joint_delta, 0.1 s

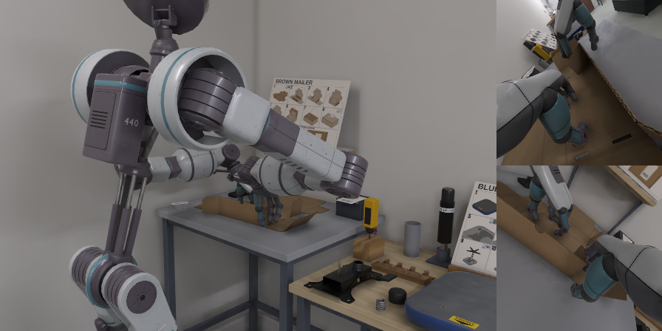R joints 77 16 -93 98 22 -75 81, 635 166 34, 5 -1 -100, 98 18 5, 41, tips 22 30 152, 29 89 154, 6 94 154. L joints 47 38 -24 73 79 -80 -81, 722 342 13, 11 0 -99, -11 99 -2, 38, tips 22 -18 142, 22 -98 144, 8 -55 93. Torso joints 531. Base. Camera -732 -1121 637, 69 70 -21, 71 -70 0

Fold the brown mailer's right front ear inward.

R506489506484516501487507t499494501i501503501m500497501 L501490495474500504479485t502494501i500504501m500500500 T498 B500500500
